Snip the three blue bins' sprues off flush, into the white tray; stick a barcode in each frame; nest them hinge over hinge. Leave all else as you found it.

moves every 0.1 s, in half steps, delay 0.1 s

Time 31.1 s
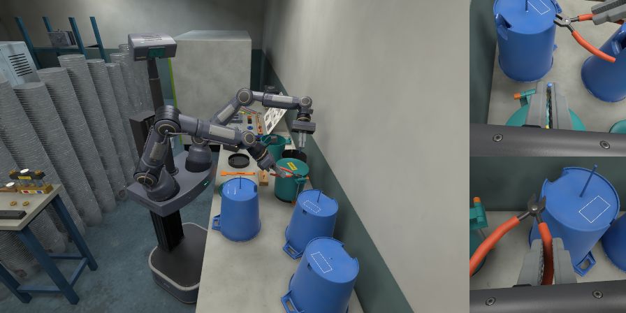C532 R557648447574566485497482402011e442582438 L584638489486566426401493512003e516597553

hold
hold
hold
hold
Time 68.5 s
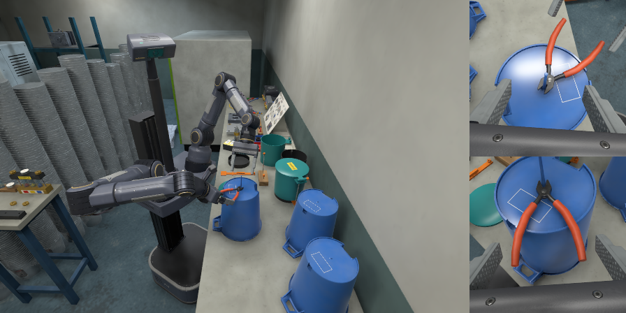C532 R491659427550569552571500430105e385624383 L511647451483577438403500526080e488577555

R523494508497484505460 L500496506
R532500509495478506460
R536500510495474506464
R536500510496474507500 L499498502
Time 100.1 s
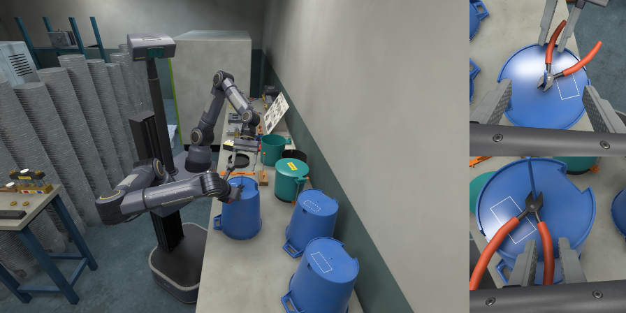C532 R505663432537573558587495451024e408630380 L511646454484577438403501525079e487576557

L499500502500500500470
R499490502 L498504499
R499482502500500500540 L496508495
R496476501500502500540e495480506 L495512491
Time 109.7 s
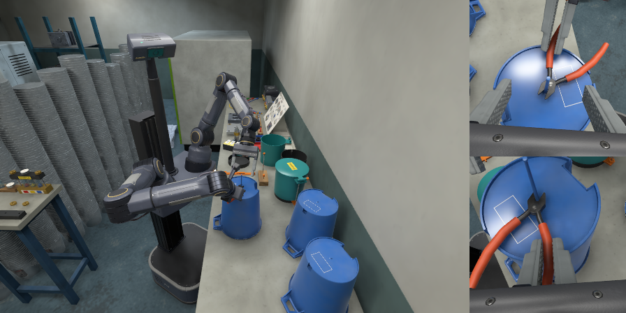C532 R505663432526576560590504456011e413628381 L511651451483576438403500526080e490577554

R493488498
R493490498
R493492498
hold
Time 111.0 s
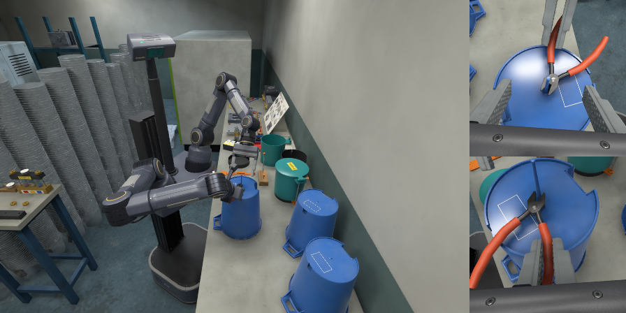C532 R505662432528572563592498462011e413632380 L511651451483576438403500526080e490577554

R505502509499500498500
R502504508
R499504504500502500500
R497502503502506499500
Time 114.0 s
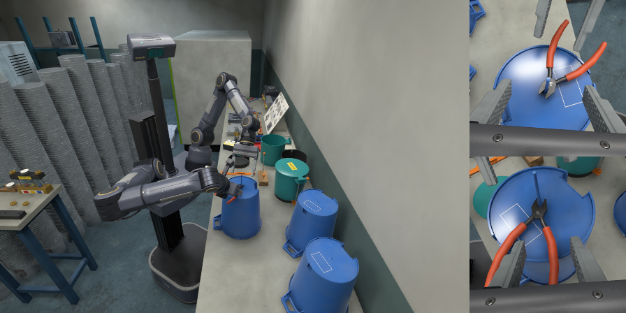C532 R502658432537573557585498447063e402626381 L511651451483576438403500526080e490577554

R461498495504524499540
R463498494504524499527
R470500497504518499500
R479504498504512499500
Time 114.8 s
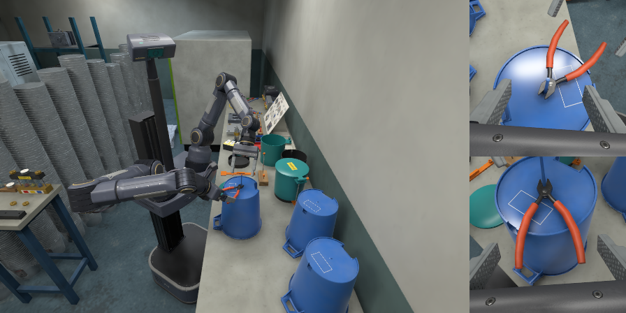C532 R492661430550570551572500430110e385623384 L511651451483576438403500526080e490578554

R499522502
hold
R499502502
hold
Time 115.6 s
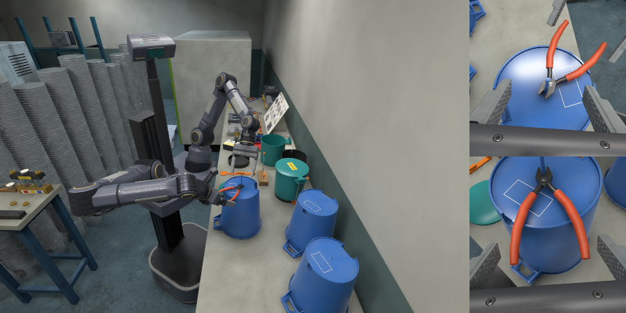C532 R492665430550570551572500430110e386625383 L511651450483577438403500526080e491578554

R500498500 L496514493500500500460
L495514491500500500460
L495514489500500500472
L495512491
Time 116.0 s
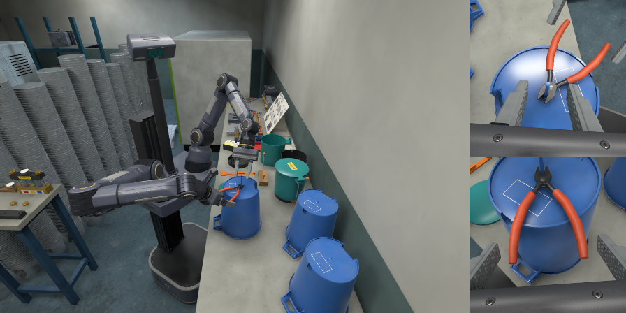C532 R492665430550570551572500430110e386625383 L510655448483577438403500526028e493579551

L496510495
R499498502 L498506499
L498502501
L498500501
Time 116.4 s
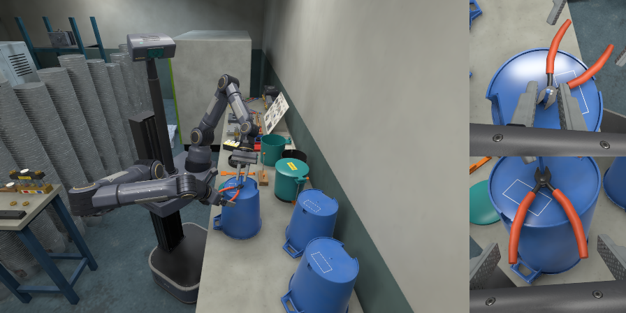C532 R492665430550570551572500430110e386625383 L510657446483577438403500526022e494579550

hold
hold
L501498502500500500478
hold
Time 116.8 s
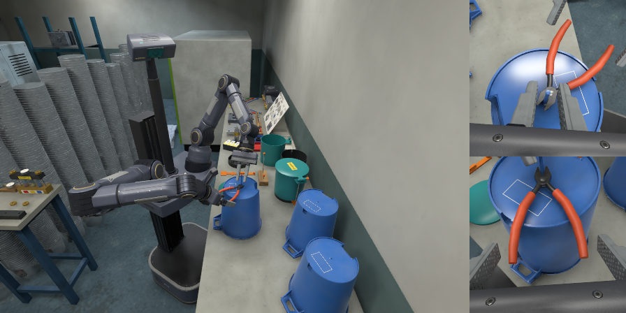C532 R492665430550570551572500430110e386625383 L510657446483577438403500526022e494579549

hold
hold
hold
hold
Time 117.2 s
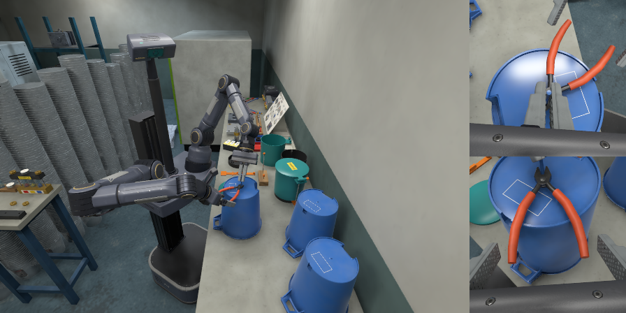C532 R492665429550570551572500430110e386625383 L510657446483577438403500526003e494579549

R499498502500500500460
R499498502500500500460
R499498502500500500460
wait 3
R499500502500500500460
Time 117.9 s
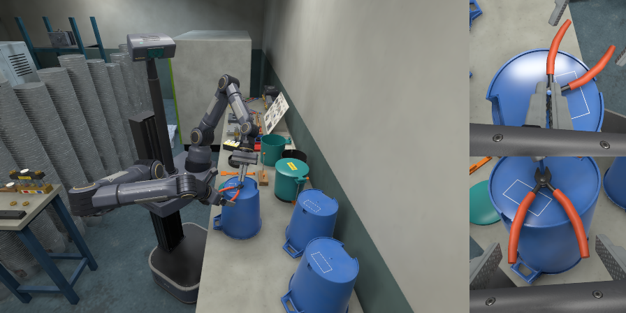C532 R492665430550570551572500430092e386625383 L510657446483577438403500526003e494579549

R499500502500500500460
R499498502500500500490 L497500503
R501498504500500500490
R501498504500500500490
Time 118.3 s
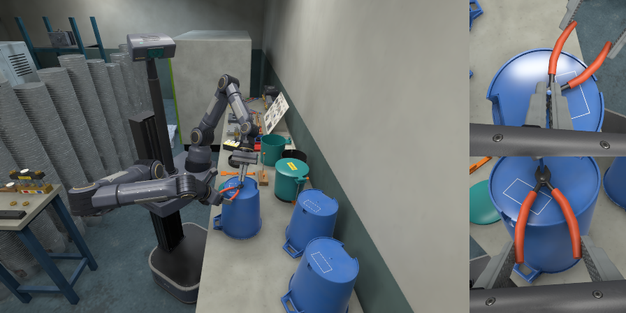C532 R491665429550570551572500430071e385625383 L510657446484577438403500525003e494579549

R501498504500500500490
R501498502500500500490
R501500504500500500490
R501498504499502498490
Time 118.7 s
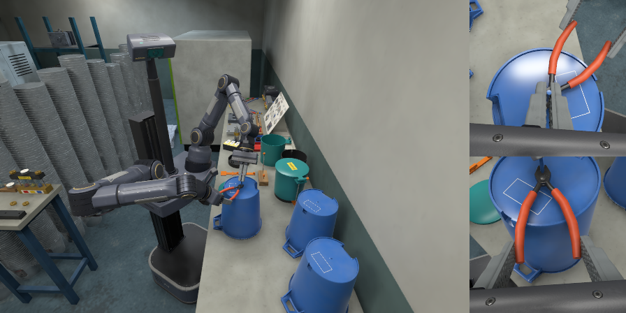C532 R491665429550570552572500431071e386625383 L510657446484577438403500525003e494579549

R501498504499502498490
R501498504500500500490
R501498504500500500490
R501500504500500500490
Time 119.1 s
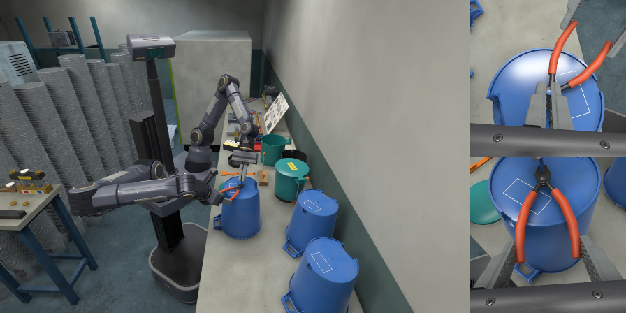C532 R491665429550570551572500430070e385625383 L510657446484577438403500525003e494579549

R501500504500500500490
hold
hold
R501498504500502500519
hold
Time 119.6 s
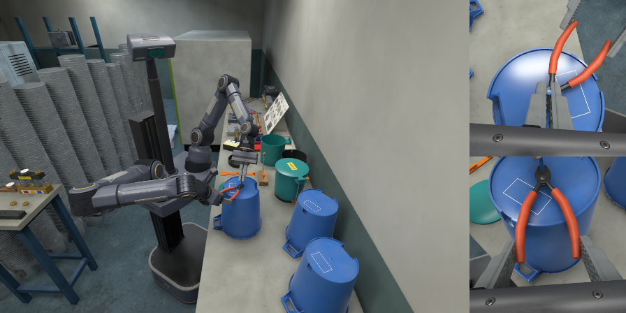C532 R491665429550570551572500431070e385625383 L510657446484577438403500525003e494579549

hold
hold
L496498501
R499500502
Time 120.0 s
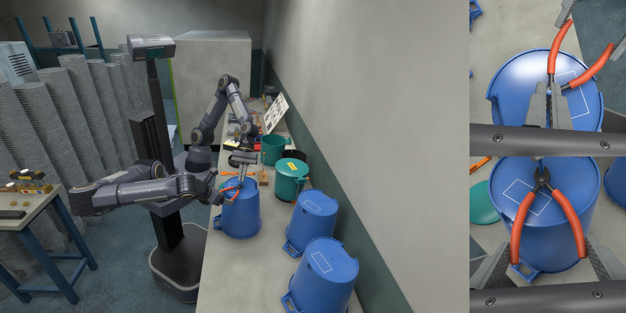C532 R492665429550570551571500430089e386625383 L510657446483577438403500526003e494579549

hold
L499496502
R499498502 L499494502
L499494502
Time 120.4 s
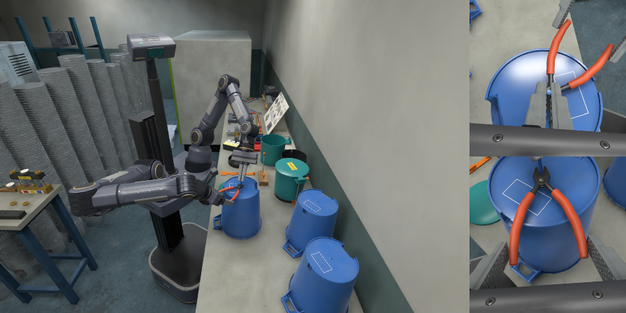C532 R492665429550570551571500430089e386625383 L510656446483577438403499526003e494579549

hold
hold
R499498502499500498517 L501496502
L501494502
R499498502500500500500 L499490502
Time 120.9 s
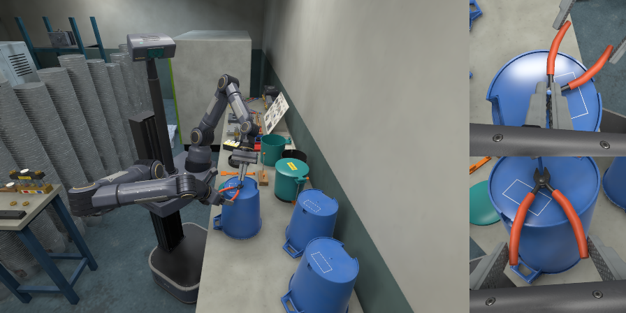C532 R492665429551570551571499430089e385625383 L510656446483577438403499526003e493579550

L499484504
R499486502 L503472510
R499474502 L512462519500498500500
R499468502 L529460535500492500500
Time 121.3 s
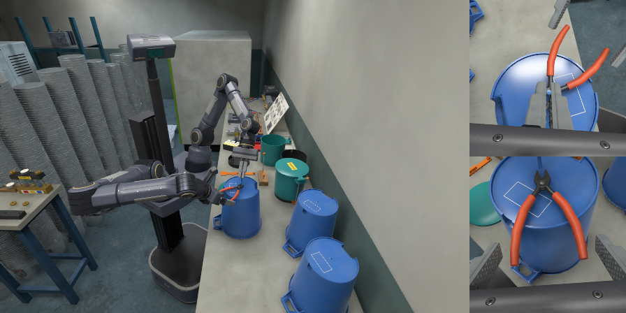C532 R492663429550570551571500430106e385624383 L511650448484577438403500525003e491578552

R501468502500498500460 L548462550502486501500
R506476505500494500460 L565468564503482503500
R512486507500490500460 L578474573505480503500
R521494508500484500500 L586478579505478503500
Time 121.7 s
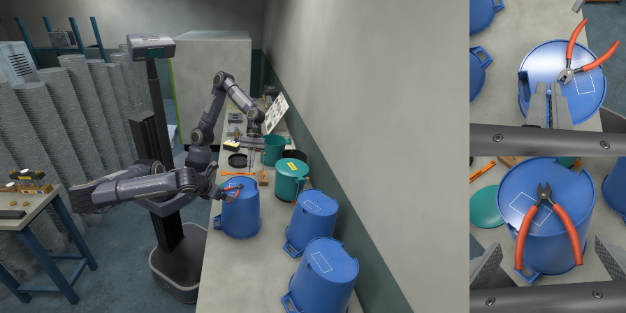C532 R493658430548570553574500433090e388623383 L524643461490578438401497513003e486577559

R532498509498478501460 L584480579505478503500
R536500510499472502460 L584478579505478503500
R536500510499472502468 L584478577506478505500
R532502509498476501500 L584478577506478505500
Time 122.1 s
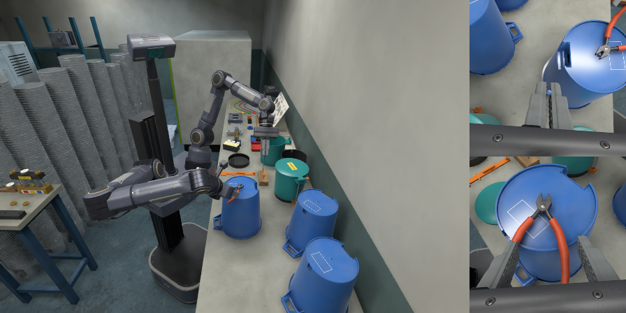C532 R501658431536571561586501448065e403628380 L543639477498580440400494496003e485577562

R523506508498482501500 L582480578505478503500
R514512506500488500500 L582478580505478503500
R505518503500494500500 L582478580505478503500
R501520502 L578478581505478503500
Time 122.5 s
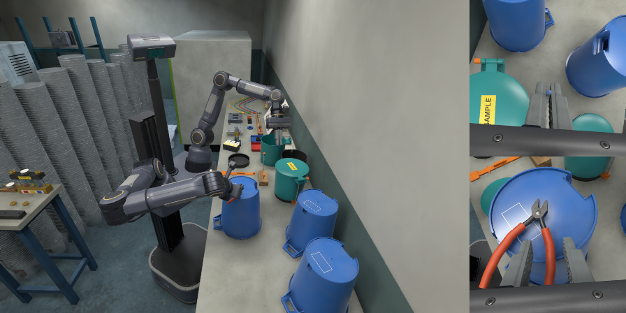C532 R504660432530571564590501457034e411631380 L561634495505582443402492479003e488578563

R498518501 L568480582505478503500
R498514501 L555480592505476503500
R498508501500500500466 L541480603505476503500
L530480606504478501500
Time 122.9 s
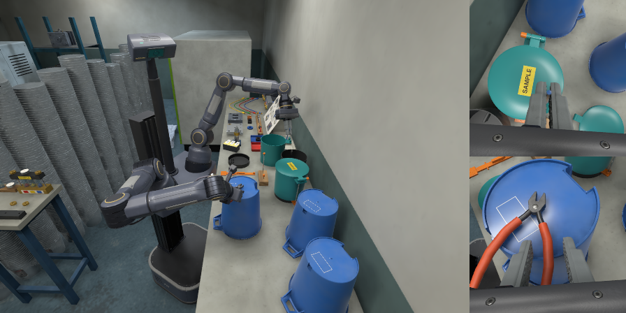C532 R505664432530571564590501457034e411633379 L574630514513584448408491463003e490579564

L525480612505478503500
L523480612505478503500
L522482608505478503500
L522482610505478503500
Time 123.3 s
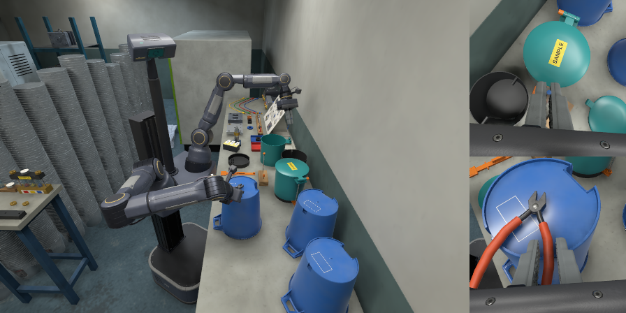C532 R504664432530571564590501457012e411633379 L579626535519586453414491449003e489579566

L521482611505478503500e519512515
L521482611505478503500e524516518
L521484613505478503500
L522498602505478503500
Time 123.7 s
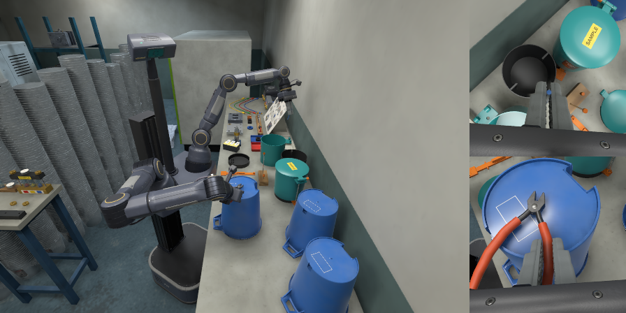C532 R504664432530571564590501457011e411633379 L584622563524588460426491434003e494583570

L522518594507478504500
R498498501 L519546584506478505500
R498494501 L518570576505478503500
R499482498 L519586570505478503500
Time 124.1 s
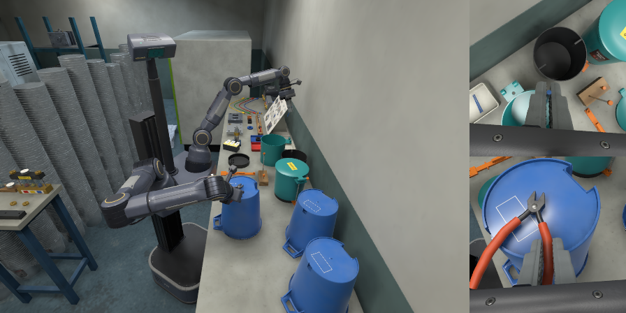C532 R505664432530571564590501457011e411633379 L588629580527590467436491423003e499587572

R501470496498500499500 L517588564507478502500
R509460483492498494500 L517590564507478502500
R520452469486498489500 L515590564505478503500
R528450462480496487500 L516590566505478503500
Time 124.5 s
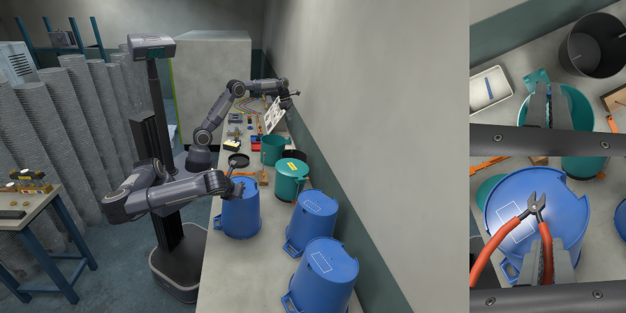C532 R507655429532573560591495458011e412628381 L593652596530592476452493413003e505593576

R530452462475496487500 L518590566505478503500
R523462472480496489500 L517590564505478503500
R513472481485498492500 L516592566505478503500
R503486491 L516590566507478502500
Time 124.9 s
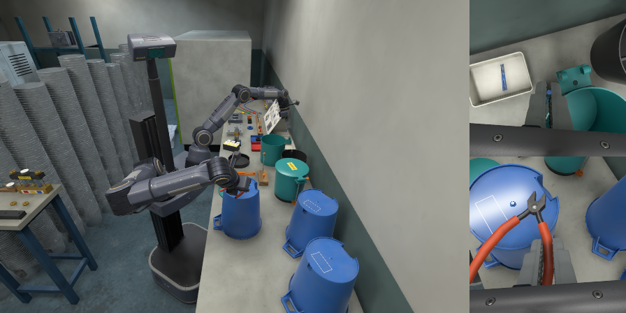C532 R513647422537579550591482462011e416622383 L597672610531594484467495406003e512602580

R499494496 L516590566507478502500
R498498499 L517590564505478503500
L516586562505480503500
L513586557505482503500
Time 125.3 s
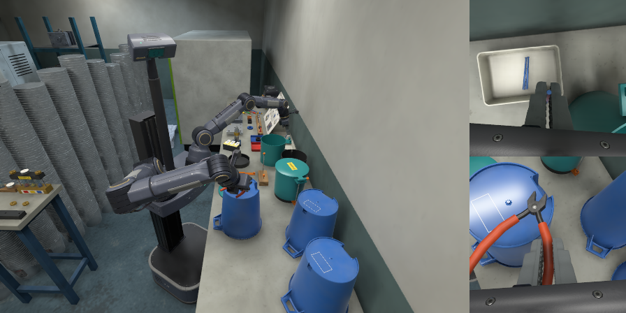C532 R513647422537579549591481462011e416622383 L601692624530595493482498402003e520618585

L510584547504484501500
L507574529504488499500
L503568516502494499500
L499552504
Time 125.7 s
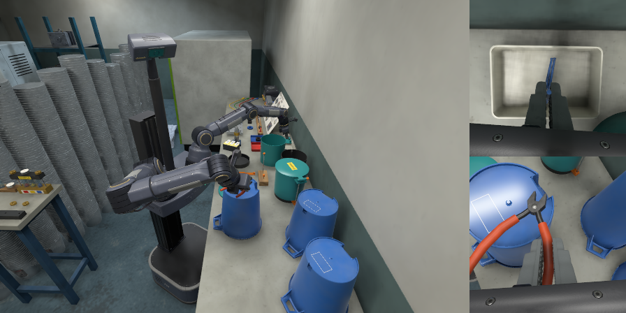C532 R513647422537579549591481462011e416622383 L603709632529596498491500400003e524632589

L498536501
L498518499
L498506499500500500522
hold
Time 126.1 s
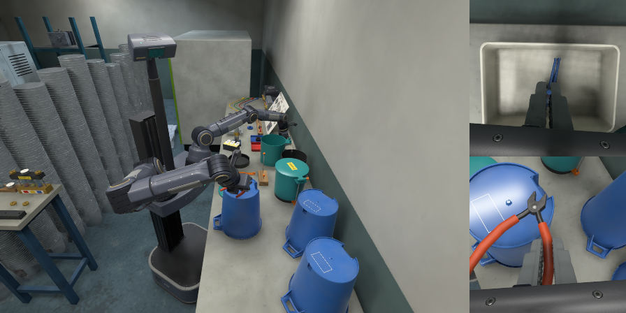C532 R513647422537579549591481462011e416622383 L603715632529596497491500400003e525636590

hold
hold
hold
hold
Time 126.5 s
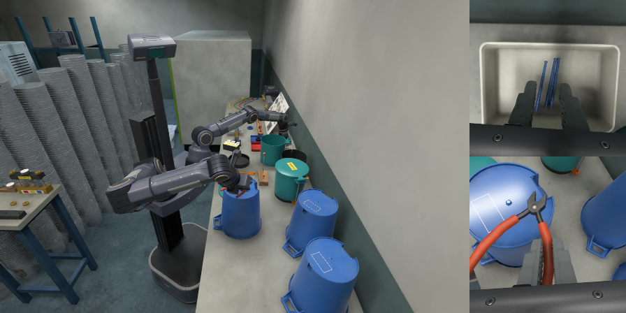C532 R513647422537579549591481462011e416622383 L603715632529596497491500400025e525636590

L496496499
L496488499
L496474499
L494452500499496498500
